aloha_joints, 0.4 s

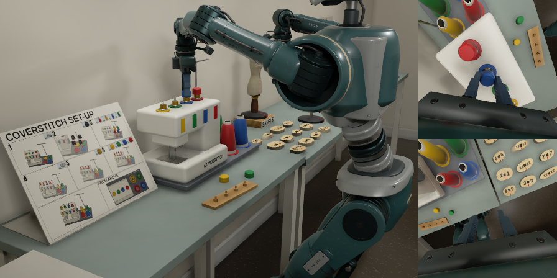R joints 101 75 -83 121 -79 103 -123, 361 -323 299, 1 0 -100, -18 -98 0, 46. L joints 111 -1 -117 53 -57 83 91, 558 -4 278, 0 0 -100, -69 72 0, 31. Torso joints 377. Base. Camera -335 1295 599, 50 -81 -30, -85 -53 0
[1.934, -0.022, -2.035, 0.927, -0.999, 1.442, 1.589, 0.28, 1.761, 1.310, -1.448, 2.108, -1.376, 1.798, -2.140, 0.42, 0.377, 0.000, 0.000, 0.000]

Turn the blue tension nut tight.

[1.898, -0.010, -1.960, 0.922, -1.076, 1.479, 0.694, 0.00, 1.760, 1.309, -1.449, 2.109, -1.376, 1.798, -2.140, 0.42, 0.378, 0.000, 0.000, 0.000]
